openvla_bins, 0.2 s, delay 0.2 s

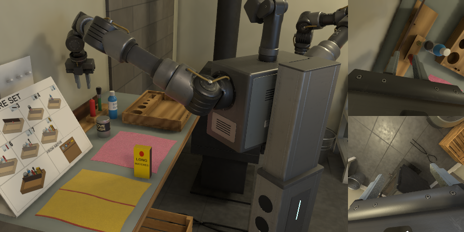R 629 -199 1731, -3 92 40, -83 20 -53, 110. L -388 -132 1457, -1 79 62, 100 2 -1, 32. Base. Camera 638, 3 -92 -40

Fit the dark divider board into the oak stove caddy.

128 128 128 128 128 128 255 125 128 128 128 135 132 74 128 128 128
